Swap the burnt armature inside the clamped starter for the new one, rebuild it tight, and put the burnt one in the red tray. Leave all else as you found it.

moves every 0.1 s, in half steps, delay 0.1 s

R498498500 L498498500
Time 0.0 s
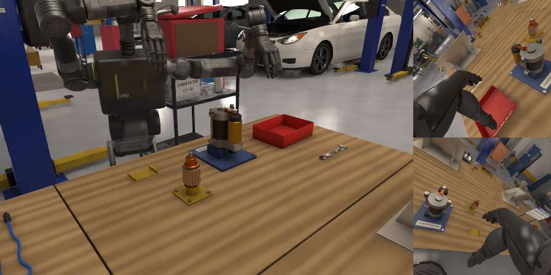C523 R456543521500600500533500406096t515488623i521606624m504606625r487607622l472604602e374505513 L552559551500600500467500594096t515512623i521394624m504394625r487393622l472396602e545566628

Lm500502500
Li498500500m500519499r500511501l500502501
Li496500500m500544485r500542494l502524507
Li495500500m502555462r502563467l506554496
Lm502541456r503551448l507561468
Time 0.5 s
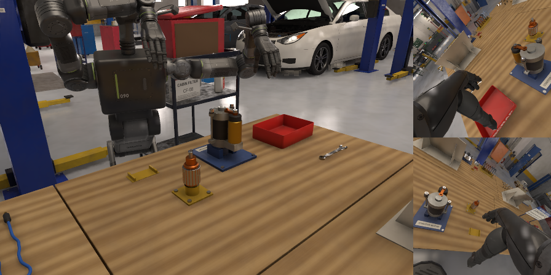C523 R456543520500600500533500406096t515488623i521606624m504606625r487607622l472604602e374505513 L552559551500600500467500594086t515512623i518395624m504428617r487423620l473411608e545566628

Li498500500m502517469l505539455
Lm501504487l501511465
Lm500501494l500499484
Lm500500496r500499495l500499494
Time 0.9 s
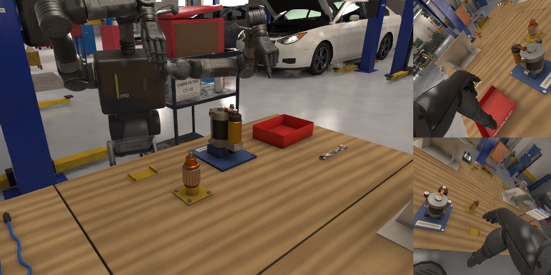C523 R456543520500600500533500406096t515488623i521606624m504606625r487607622l472604602e374505513 L552559551500600500467500594072t515512623i516395624m506456578r490461571l478462564e545566628

Lm500500497
Ri501500500r500489501l500498501
Ri502500500m501500500r500458494l502476507
Ri502500500m502500500r502437467l506446496
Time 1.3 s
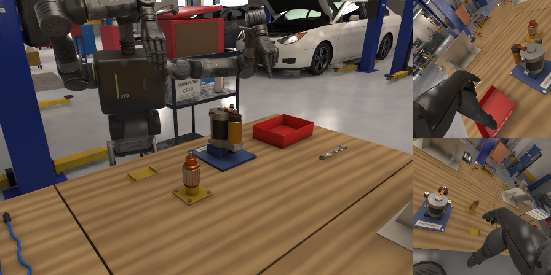C523 R456543520500600500533500406096t515488623i521606624m504606625r487604622l472604603e374505513 L552559551500600500467500594072t515512623i515394624m506456575r490460567l478461560e545566628

Rm502500500r503449447l507439468
Rr502477457l505461455
Rl501489465
Rr500500496l500500486
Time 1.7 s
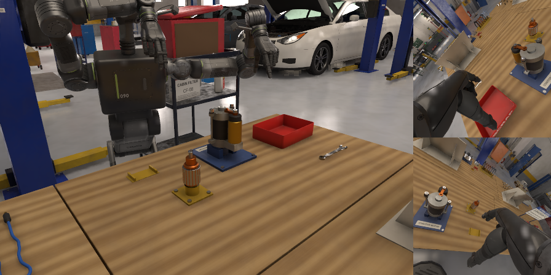C523 R456543520500600500533500406096t515488623i523606624m506606625r490539572l479537570e374505513 L552559551500600500467500594072t515512623i515394624m506456575r490460566l478461560e545566628

Ri501498501r500501495l500501493
Rt500501500i500496501m500499500 Lt500494501i500505501
Rt500511503i500492502m500494501r500500496l501501497 L496496501t500489501i500511501
R496496501t500502501i500498501m500497500r500500499 Lt500488501i500512501
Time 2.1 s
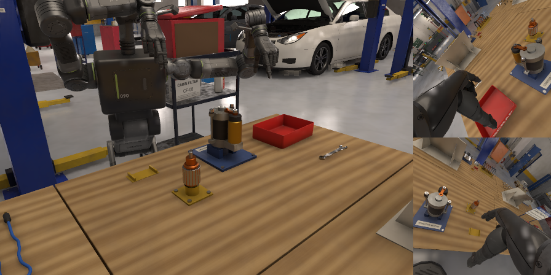C523 R456543520500600500533500406096t515488623i524602625m506606625r490540567l478539560e374505513 L552559551500600500467500594066t515509624i516398625m506456575r490460566l478461560e545566628

Rt500509502i500498500m500498500 L498496500t500487500i500513500
Rt500517502i500493501m500493500r500501498l500500498 L498496500t500487500i500513500
Rt500503501i500499500m500498500r501500500l500500501 Lt500487500i500513500
Rt500493498i500504499r500500501l500500501 Lt500487500i500513500
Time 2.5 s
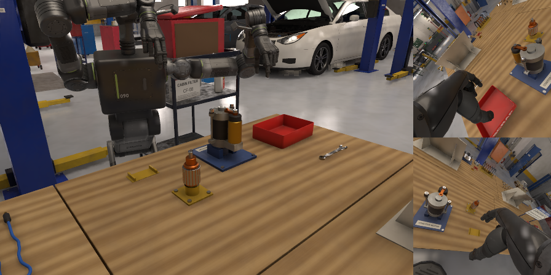C523 R456543521500600500533500406079t515503626i523596626m506599626r490541565l479539558e374505514 L552559551500600500467500594041t515492624i516416625m506456575r490460566l478461560e545565628

Rt500489498r500500501 Lt500488500i500512500
Lt500490500i500512500
Rm500501500 Lt500492500i500510500
Lt500492500i500504500
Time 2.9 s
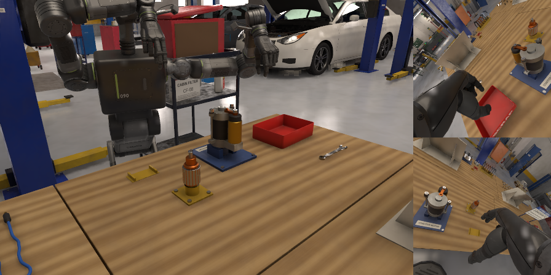C523 R456543521500600500533500406093t515493624i523601625m506600626r490540566l479539560e374505514 L552559551500600500467500594020t515478624i516431625m506456575r490460566l478461560e545565628

Lt500497500i500503500
Lt500496500
Lt500497499i500505499m500500499r500500499l500500499
Lt501487497i501513497m500500497r500500497l501500498
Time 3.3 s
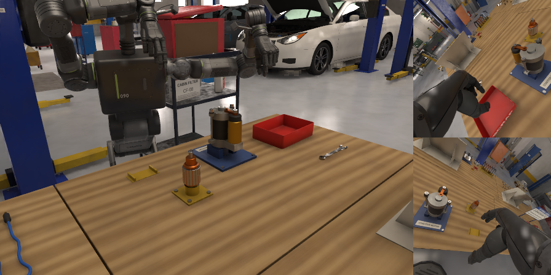C523 R456543521500600500533500406093t515493624i523601625m506601626r490540566l479539560e374505514 L552559551500600500467500594012t515473624i516435625m506456575r490460566l478461560e545565628

Lt500497499i500502499m500500499r500500499l500500499
Lt501492498i501506498m500500499r500500499l500499499
Lt499506502i499493502m500500502r500500502l500500501
hold
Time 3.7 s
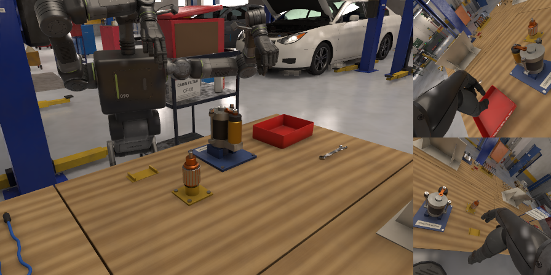C523 R456543521500600500533500406093t515493624i523601625m506601626r490540566l479539560e374505514 L552559551500600500467500594002t516466623i516441624m506456573r490460565l478461559e545565628

Lr500500501
hold
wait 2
R496498499 L496496499
hold
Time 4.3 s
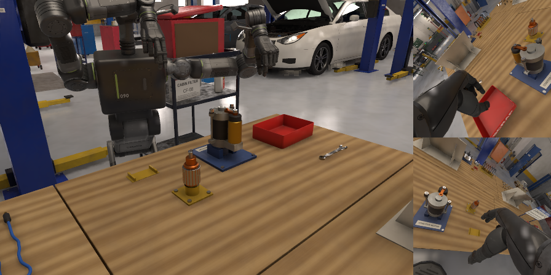C523 R456543521500600500533500406093t515493624i523601625m506601626r490540566l479539560e374505514 L552559551500600500467500594010t515471625i515436625m506456574r490460566l479461560e545565628

L496496501
hold
hold
R498496502 L498496500
R495488503e509500495 L498486502e500492502
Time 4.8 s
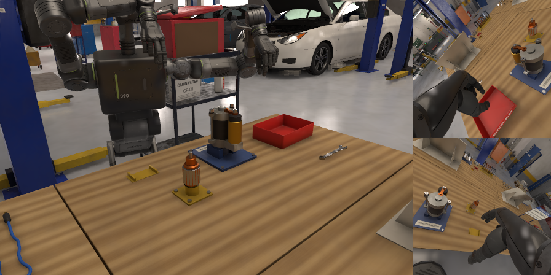C523 R456543520500600500533500406093t515493624i523601625m506601626r490540566l479539560e374505513 L551559551500600500467500594010t515471625i515436625m506456574r490460566l479461560e545565629

R495472505e511496492 L495472503e497476506
R495458503498500498500e513486492 L495456503498500498500e496458512
R495450503e513478496 L495448503e494442515
R495442503e514474500 L498438502e493426521
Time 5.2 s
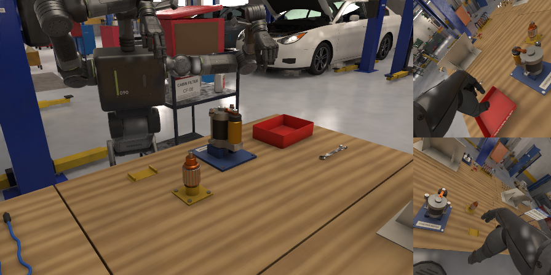C523 R455538521500600500533499406093t515493624i523601625m506601626r490540566l479539560e375504512 L551554552500600500467500594010t515471625i515436625m506456574r490460566l479461560e544560630

R498448502e512474502 L498446500e493432519
R498458498e508474501 L498458500e494448515
R498462498e508472501 L498462498e496452514
R498458498e508470501 L498456498e494442515
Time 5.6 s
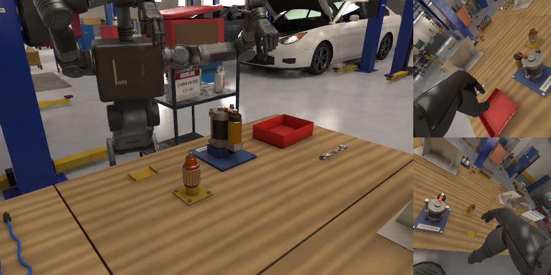C523 R455527522501600499533499406093t515493624i523601625m506601626r490540566l479539560e377498512 L551543552501600500467501594010t515471625i515436625m506456574r490460566l479461560e543545634

R498454500e508470501 L498452498e493434517
R498456498e510470502 L498452498e493436517
R498456498e510472502 L496456497e494436515
R498458498e510474500 L498458498e494440513
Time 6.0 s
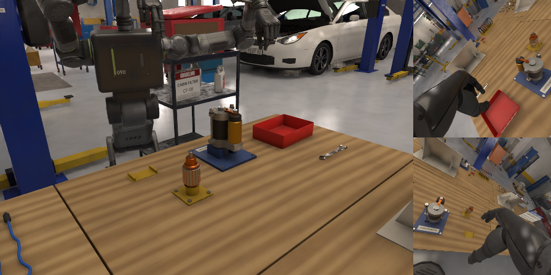C523 R455518521500600499533499406093t515493624i523601625m506601626r490540566l479539560e378492512 L551534552501600500467501594010t515471625i515436625m506456574r490460566l479461560e541531638

R499462496e512478498 L498460498e494444511
R499470496502500500500e513484494 L499468496500500502500e497456508
R499482496e515496492 L499480496e499474504
Re513506494
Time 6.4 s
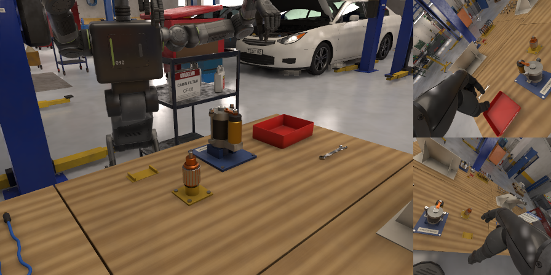C523 R456510521501600500533500406093t515493624i523601625m506601626r490540566l479539560e379487511 L551526552500600500467500594010t515471625i515436625m506456574r490460566l479461560e540518640

hold
hold
hold
hold
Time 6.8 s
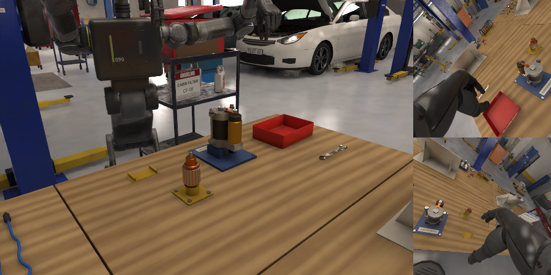C523 R456510520500600500533500406093t515493624i523601625m506601626r490540566l479539560e380488510 L551525551500600500467500594010t515471625i515436625m506456574r490460566l479461560e540517641

B501500503
B504500513
B509499528
B514498543
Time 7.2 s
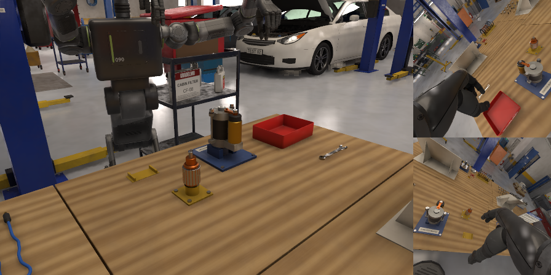C523 R456510521500600500534500406093t515493624i523601625m506601626r490540566l479539560e382488509 L552525552500600500466500594010t515471625i515436625m506456574r490460566l479461560e539517642

B518498556
B520499565
B522499570
B522499571
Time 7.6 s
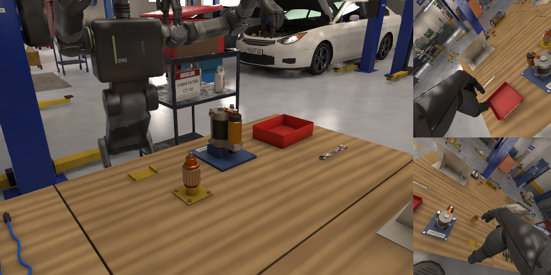C523 R471509522500600500549500413093t515493624i523601625m506601626r490540566l479539560e399488499 L560525569500600500451500587010t515471625i515436625m506456574r490460566l479461560e533517655

B522499570
B520499563
L496498499 B517498553
B513499541
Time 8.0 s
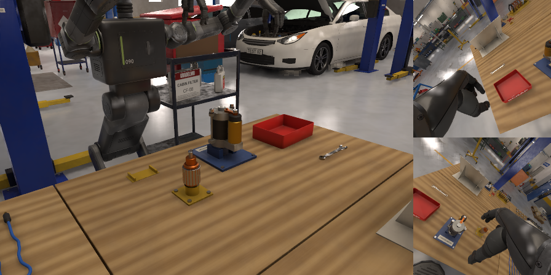C523 R489510528500600500566500425093t515493624i523601625m506601626r490540566l479539560e423488490 L566525592500600499434500575010t515471625i515436625m506456574r490460566l479461560e522517670

B508499526
B503500511
hold
hold
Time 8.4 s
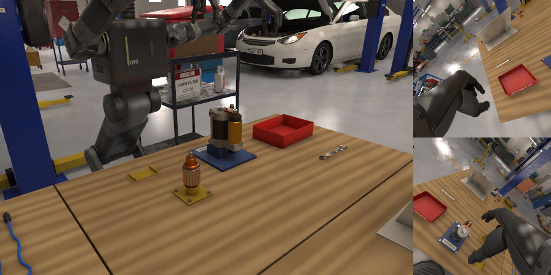C523 R496510531500600500572500430093t515493624i523601625m506601626r490540566l479539560e433488488 L567526601500600500428500570010t515471625i515436625m506456574r490460566l479461560e517518676

hold
hold
hold
hold
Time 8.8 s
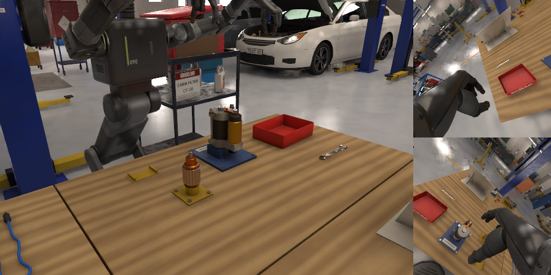C523 R495509532500600500572500430093t515493624i523601625m506601626r490540566l479539560e433488488 L567525602500600499428500570010t515471625i515436625m506456574r490460566l479461560e517517676

R500498498498498500500
R503498496496494497500
R505498493494492497500
R508498489492488497500
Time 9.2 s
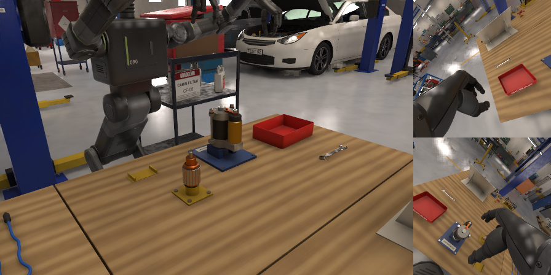C523 R496509531500600499573499431093t515493624i523601625m506601626r490540566l479539560e433488488 L567525602500600500428500570010t515471625i515436625m506456574r490460566l479461560e517517676

R512496488490484496500
R515496484487480494500
R519496483483476493500
R519494481479474493500
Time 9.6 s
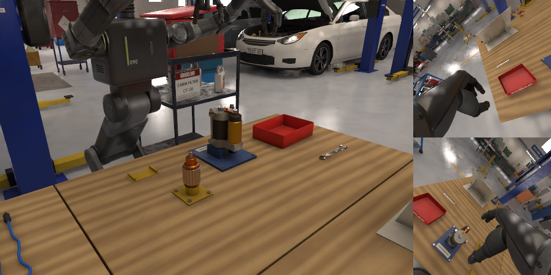C523 R499509528504600492580492441093t515493624i523601625m506601626r490540566l479539560e432489487 L567525602500600499428500570010t515471625i515436625m506456574r490460566l479461560e517517676

R522490477475472492500e497508491
R524488473469470491500e496512487
R527486472465466490500e494510487
R527484470459464491500e490510484
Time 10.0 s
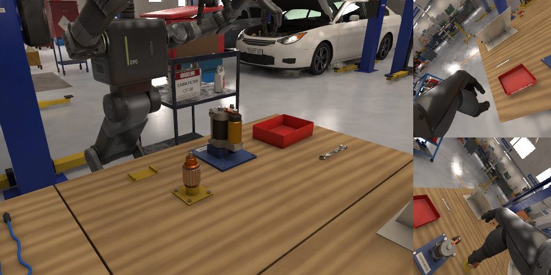C523 R504507523512596475590479461093t515493624i523601625m506601626r490540566l479539560e430491484 L567525602500600499428500570010t515471625i515436625m506456574r490460566l479461560e517518676

R527482470453464491500e490512484
R527478468449464490500e488510484
R525472470441462491500e486510484
R523468469435464492500e487512482
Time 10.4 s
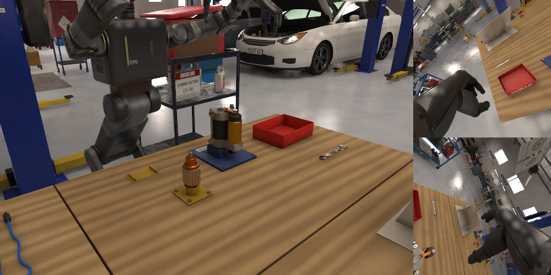C523 R511503516527582450594466495093t515493624i523601625m506601626r490540566l479539560e428493480 L567525602500600499428500570010t515471625i515436625m506456574r490460566l479461560e517518676

R523466471428464493500e487514482
R520460473424468492500e485516479
R516456478416468491500e485516481
R510452485412472490500e483514481
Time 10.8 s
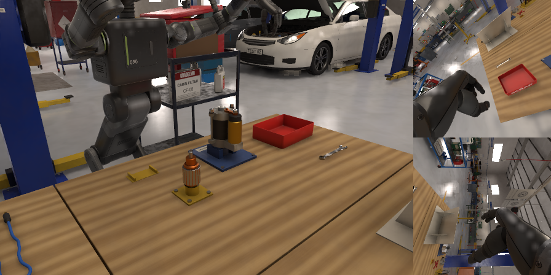C523 R516496510544553428589468531093t515493624i523601625m506601626r490540566l479539560e424495476 L567525602500600499428500570010t515471625i515436625m506456574r490460566l479461560e517518676

R505452493407476489500e483516481
R502452500403478489500e483518481
R496452510399482488500e479518478
R489452519395486485500e479516480
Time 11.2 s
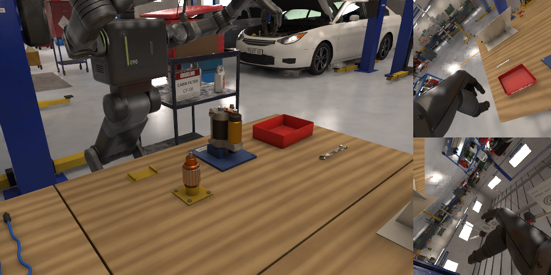C523 R520483508563491422578500563093t515493624i523601625m506601626r490540566l479539560e420499472 L567525602500600499428500570010t515471625i515436625m506456574r490460566l479461560e517518676

R480452525390490480500e473514480
R468448525383492473500e459514475
R456448523375496468500e442508471
R444460521370498465500e430506471
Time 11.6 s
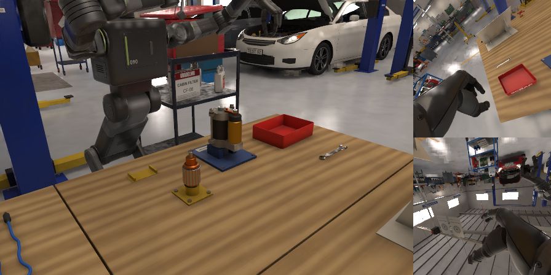C523 R516470514563433460575539553093t515493624i523601625m506601626r490540566l479539560e414502468 L567525602500600499428500570010t515471625i515436625m506456574r490460566l479461560e517518676

R439486525372500467500e423502474
R439518525371502471500e423506478
R442546523373504474500e424506482
R445572514372504478500e423508486
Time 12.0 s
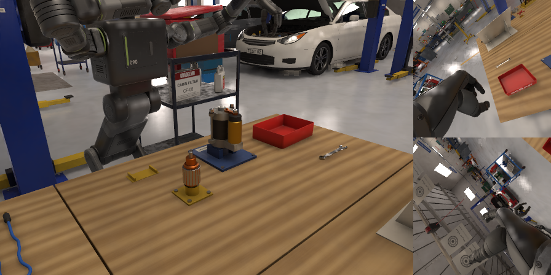C523 R504467523545419536586551507093t515493624i523601625m506601626r490540566l479539560e397503462 L567525602500600499428500570010t515471625i515436625m506456574r490460566l479461560e517518676

R447596502375504482500
R450614484381502485500
R450624468384500490500
R451632450387500496500e431514499
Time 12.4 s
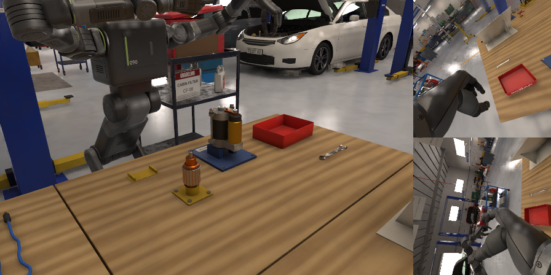C523 R493488526540473588591526467093t515493624i523601625m506601626r490540566l479539560e381506460 L567525602500600499428500570010t515471625i515436625m506456574r490460566l479461560e517518676

R450632435392498501500e435510504
R447628423400496506500e438510506
R444618416409494512500
R440610407416494517500
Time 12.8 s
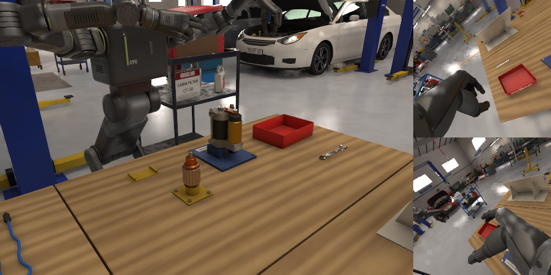C523 R482519513538543582591497459093t515493624i523601625m506601626r490540566l479539560e367509460 L567525602500600499428500570010t515471625i515436625m506456574r490460566l479461560e517518676

R438598407424494518500
R436586407430494519500
R437572413440494521500
R440562420448496524500
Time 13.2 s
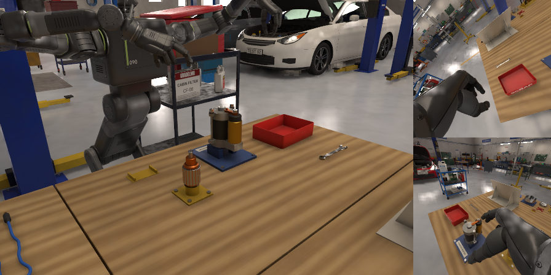C523 R468542493527585546594488468093t515493624i523601625m506601626r490540566l479539560e356513462 L567525602500600499428500570010t515471625i515436625m506456574r490460566l479461560e517518676

R443552426454496523500
R447542437460496520500
R452532446469496517500
R459524455475498516500
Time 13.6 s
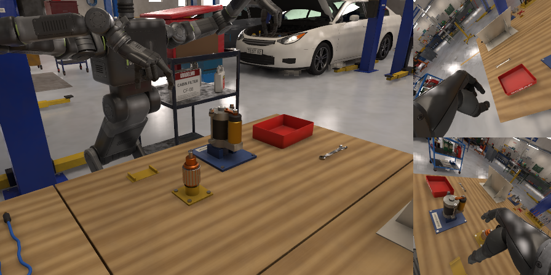C523 R455554476511598516596494474093t515493624i523601625m506601626r490540566l479539560e349516464 L567525602500600499428500570010t515471625i515436625m506456574r490460566l479461560e517518676

R469518465482498513500
R477512476486498510500
R488506486
R495500495498500502500
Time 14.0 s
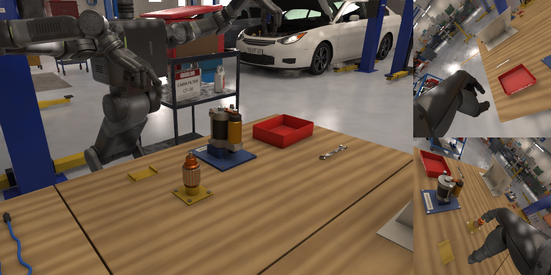C523 R448558468501600501597500476093t515493624i523601625m506601626r490540566l479539560e346517465 L567525602500600499428500570010t515471625i515436625m506456574r490460566l479461560e517518676

hold
hold
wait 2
R502500498
hold
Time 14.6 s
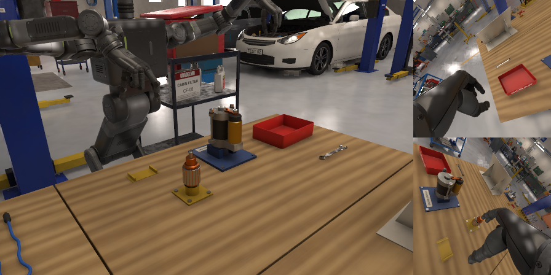C523 R447558468500600500597500476093t515493624i523601625m506601626r490540566l479539560e345517466 L567525602500600499428500570010t515471625i515436625m506456574r490460566l479461560e517518676

R502500498
hold
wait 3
L500502498500502502500
L501510494497504504500
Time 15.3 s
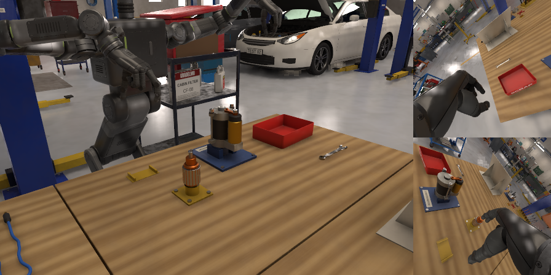C523 R448558467500600500597500476093t515493624i523601625m506601626r490540566l479539560e346517465 L567525602500600499428500570010t515471625i515436625m506456574r490460566l479461560e517518676

L499518492497508506500
L500526488497510506500e507522497
L499532484495514507500e509524497
L498536477493518509500
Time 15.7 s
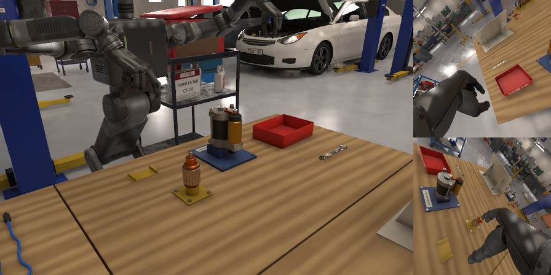C523 R448558467500600500597500476093t515493624i523601625m506601626r490540566l479539560e346517465 L567529600496600498432499573010t515471625i515436625m506456574r490460566l479461560e518521676

L495540469492522511500e514536488
L492548460492526513500e518534487
L490548450490530511500e520540479
L484548437486534510500e525542470
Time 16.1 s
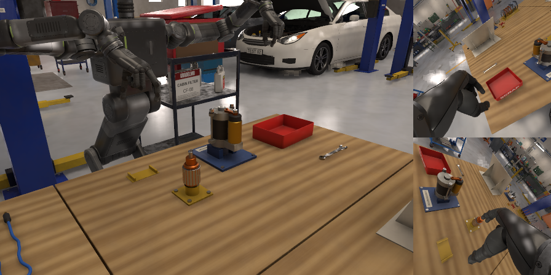C523 R448558467500600500597500476093t515493624i523601625m506601626r490540566l479539560e346517465 L565538594488599494444498583010t515471625i515436625m506456574r490460566l479461560e521528673

L479546428486536510500e528538462
L472544419486540510500e532538452
L466538410487544506500e533532446
L459534402485546504500e534524441
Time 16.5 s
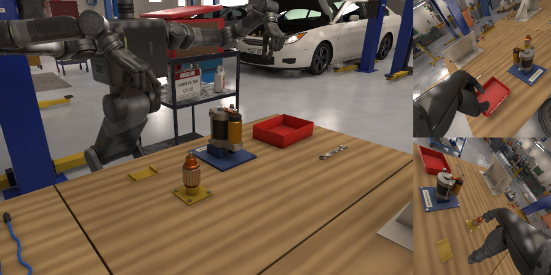C523 R448558468500600500597500476093t515493624i523601625m506601626r490540566l479539560e346517465 L561548580478597489468503595010t515471625i515436625m506456574r490460566l479461560e527537665

L451528397486546502500e535518435
L446522396488546500500e533512430
L440514395488548498500e535498422
L437510399488548496500e530488424
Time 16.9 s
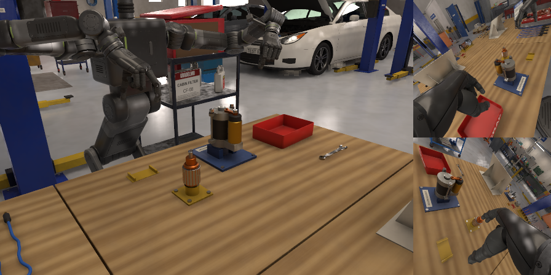C523 R448559467500600500597500476093t515493624i523601625m506601626r490540566l479539560e346517465 L552554561473595488497511599010t515471625i515436625m506456574r490460566l479461560e534541651

L434508406491546493500e526482425
L435506415491544491500e522474427
L435506423494542489500e518466428
L440504432496538487500e513458431
